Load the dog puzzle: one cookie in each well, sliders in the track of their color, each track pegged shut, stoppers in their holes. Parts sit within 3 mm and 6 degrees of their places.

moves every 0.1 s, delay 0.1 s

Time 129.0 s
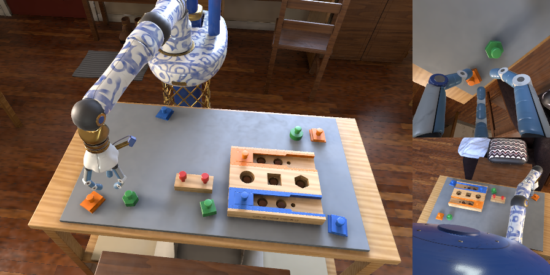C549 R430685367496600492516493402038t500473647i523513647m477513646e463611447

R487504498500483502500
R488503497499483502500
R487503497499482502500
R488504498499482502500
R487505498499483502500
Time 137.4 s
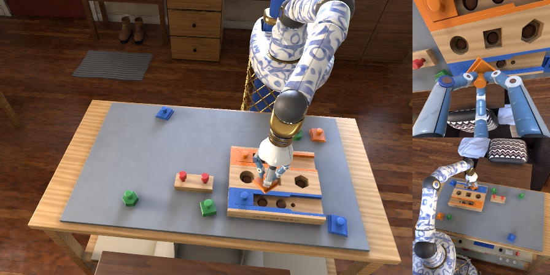C549 R545679367494599490570497429012t500485646i512506645m488506645e585593443

R509502508501509498500
R517503514501513498500
R522504519502515498500
R529505525502516498500
R533507528502516497500t500516491i486487489m514488490
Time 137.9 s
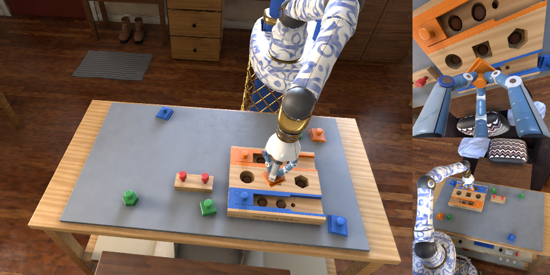C549 R553680374496600492554496416012t500485646i512506645m488506645e590589445

R535508530502515497500t500518490i483486488m516487489
R535508531502515498500t500520488i481485485m519485486e528488515
R534508530503516498500i481485486
R533509528503516498500
R528511524503516498500t500519489
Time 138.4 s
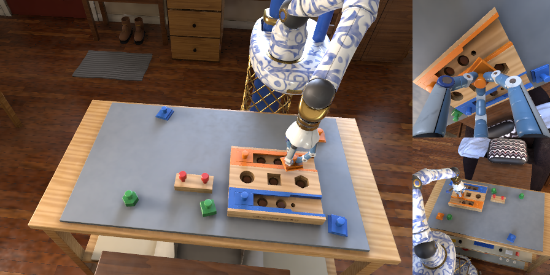C549 R570685390498600496528497404012t500485645i512506645m488506645e604581453

R521511519503515498500
R512510510502512498500
R506508505502509499500
R502505502t500514493i488488492m511489492
Rt500513493i489489492m511490493
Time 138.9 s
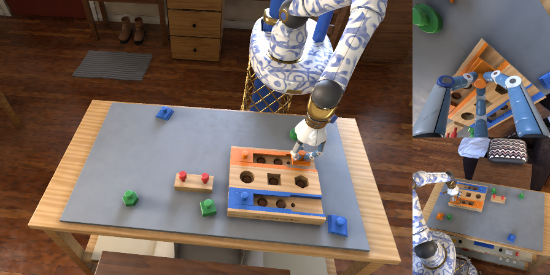C549 R578690397500600500506500400012t500485645i512506645m488506645e610581456

R500500500t500514493
hold
hold
hold
R499502499500501500500
R500505497500502500500
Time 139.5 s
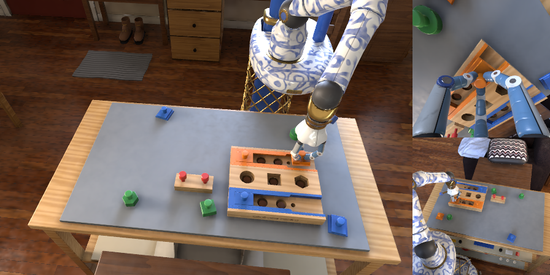C549 R578690397500600501506501400013t500484645i512506645m488506645e610581456

R500507497
R500508499
R500509500
R500510501
R500507500
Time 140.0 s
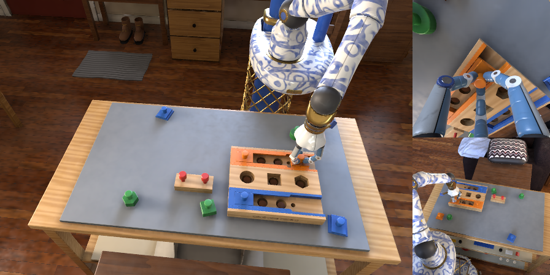C549 R578694396500600501505501400013t500484645i512506645m488506645e610584454

hold
Rt500516491i487488491m512489492
Rt500518490i485486489m514488490
R498500500t500521488i481485486m518486487
R493500501
R486501502t500518490i485486489m515487490e496502497
R478501503t500514493i489489492m510490493
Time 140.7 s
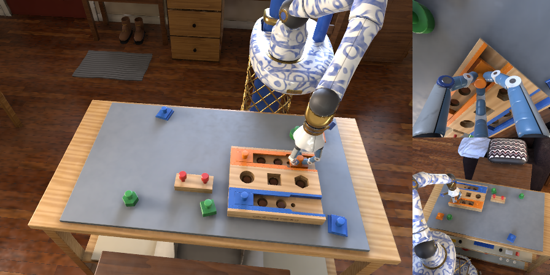C549 R577695396500600501505501400012t500485645i512506645m488506645e610584453

R472500503t500516492i488488491m511489492
R464500504t500518490i485487489m514488490
R461500504t500517491i487487491m512489492
R462500505t500515492i489489492m510490493
R465501504
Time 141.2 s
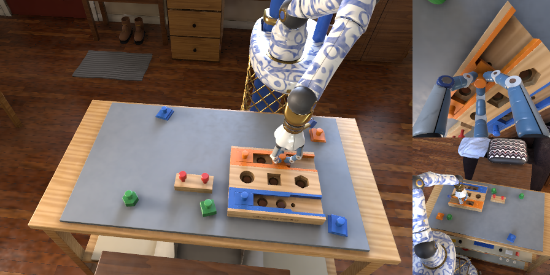C549 R562695398500600501505501400012t500484645i512506645m488506645e601585450

R470501504e486505494
R477500503e490505495
R485500502t500517491i486487490m512488492e493503497
R490501501t500519489i483486487m515487489e495501498
R496500501t500521487i481485485m517486487e498500499
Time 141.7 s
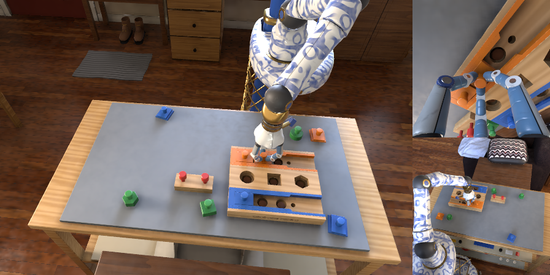C549 R548695399500600501505501400012t500485645i512506645m488506645e594586448

Re499500500
Rt500520489
Rt500519489
Rt500515492i485488490m513489491
Rt500505497i495496497m504496497
Rt500499500i501500500m499500500
R499499500t500499500i501500500m499500500
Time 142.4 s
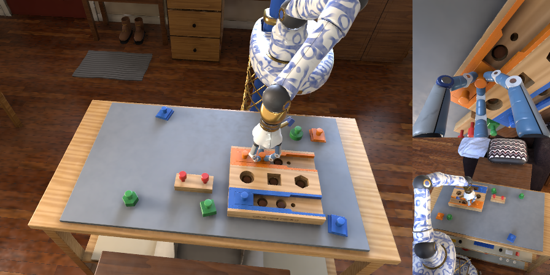C549 R547695399500600500505500400013t500484645i513506645m488506645e593586448

R499498500t500499500i501500500m498501500
Rt500498500i501500500m498501500
Rt500494500i505503500m494504500
Rt500493501i506505500m494504501
Rt500495501i506505500m494504501
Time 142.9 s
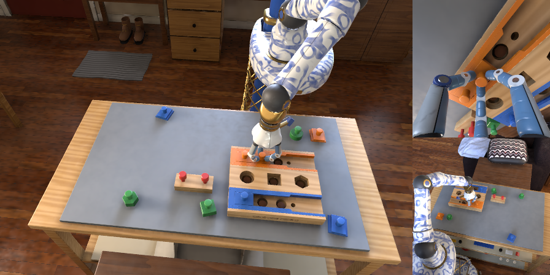C549 R547695399500600501505501400024t500479645i518509646m484509645e593586448

Ri503503501
Rm498502501
hold
R501500500
Rm499500500
hold
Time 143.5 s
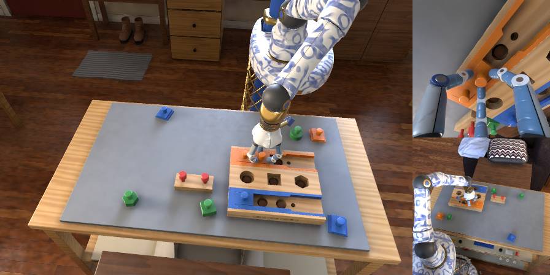C549 R547695399500600500505501400034t500476646i522513647m479512646e593586448

hold
R500496500t500497500i501501500m498501500
R500492500
R500486501t500498500
R500483501501499500500i501500500
R504483503501495500500
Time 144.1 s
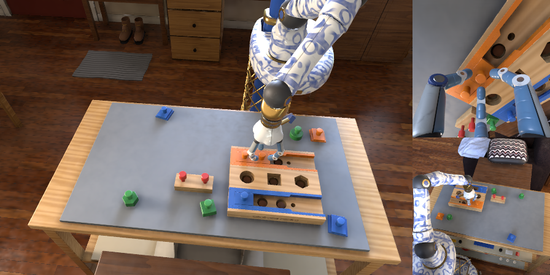C549 R547691399500600500505500400038t500473646i523513647m477513646e594584449

R510486505500490500500
R519490511500485500500
R525494514500483500500
R527497516500481500500
R528500516501481500500
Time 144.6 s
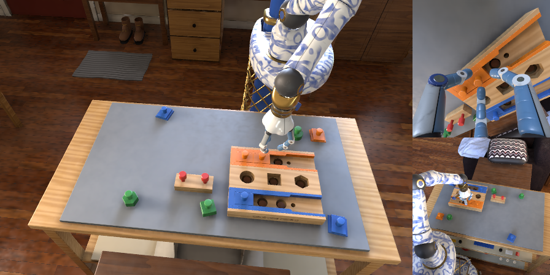C549 R556685404499600500528500404038t500473646i523513647m477513646e597577456

R528502516501481500500
R528502515500482500500e510489514
R528502516500482500500e510490514
R528503516501481500500e508490513
R528503516501481499500e506491513
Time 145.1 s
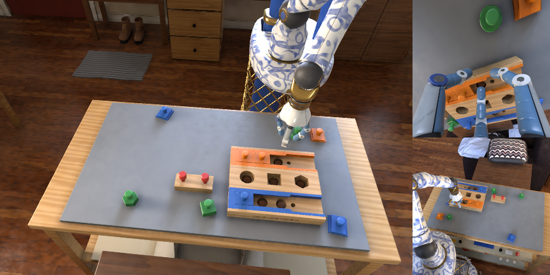C549 R570686413499600500558500419038t500473646i523513647m477513646e602570464

R527503516501481499500
R527502516500482500500
R528502516500482500500
R528502515500481500500
R528503515500481500500
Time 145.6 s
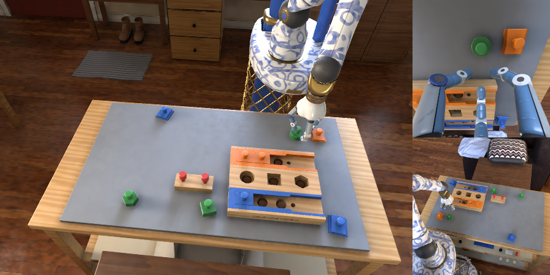C549 R585688421499600500582500443038t500473646i523513647m477513646e604565471

R528503516501481500500
R528503516501482499500
R527505515500482499500
R525506514500482500500
R521507512500481500500
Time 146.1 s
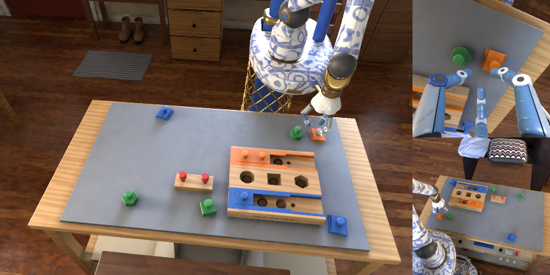C549 R599690429500600500597500474038t500473646i523513647m477513646e606562477

R516508509500482500500
R509507506500485499500
R505506503500489499500
hold
hold
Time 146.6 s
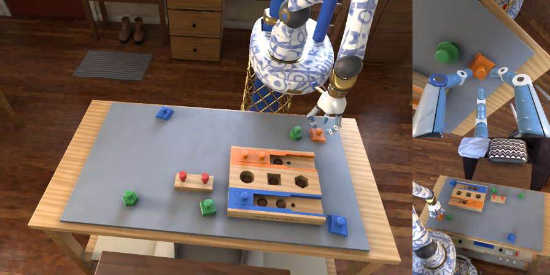C549 R605694433500600500600500500038t500473646i523513647m477513646e607562477

R500500500500500500500
hold
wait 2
R499504500e505504497
R498510500t500502500i498499500m502499500e505507492
R498515500t500503499i495497498m505498498e503509488
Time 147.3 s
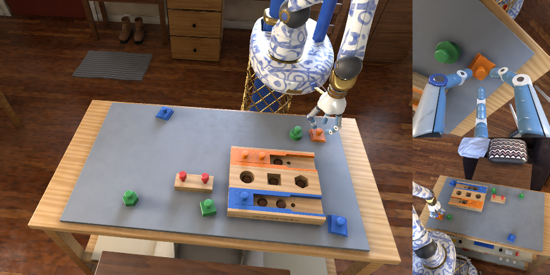C549 R605694433500600500600500500038t500473646i523513647m477513646e608563477

R499517500t500501500i498499500m502499500e501509487
R500513500t500506500i494497500m505497500e500507489
R500508500t500510501i491495501m508495501e500505493
Rt500511500i491495500m509495500e500502497
R500501500t500504499i494497498m505497498
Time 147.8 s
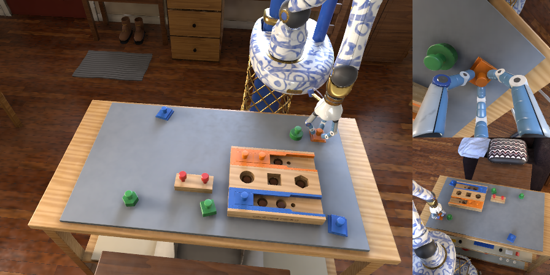C549 R604701433500600500600500500024t500480646i517510647m482510646e609566471

Rt500510495i485492492m514492492
Rt500517490i477487484m522487485
Rt500519489i475486482m525486483
Ri476486483m524487484
R500499500
